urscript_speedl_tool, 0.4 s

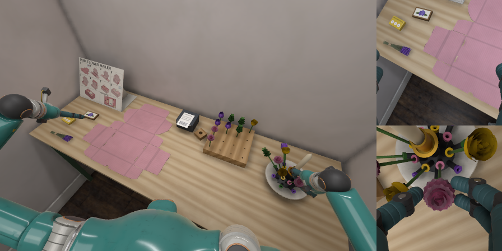R 451 700 278, 19 91 36, 59 19 -79, 32, tips 0 -27 145, 12 21 146, -12 24 147. L -539 512 502, -18 77 62, 97 23 -1, 126, tips 0 75 145, 12 -74 147, -12 -74 147. Base. Camera 898, -1 76 64, 100 2 0

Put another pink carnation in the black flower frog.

speedl(in_tool([0.000, 0.001, 0.013, 0.00, 0.00, 0.00]), a=5) # right
rq_move(222) # right
set_thumb([0.000, 0.003, -0.001]) # right
set_index([0.000, -0.003, -0.002]) # right
set_middle([0.000, -0.003, -0.001]) # right
speedl(in_tool([0.000, 0.000, 0.000, 0.00, 0.00, 0.00]), a=5) # left
rq_move(0) # left
set_thumb([0.000, 0.000, 0.000]) # left
set_index([0.000, 0.000, 0.000]) # left
set_middle([0.000, 0.000, 0.000]) # left
set_base([0.000, 0.000, 0.000])
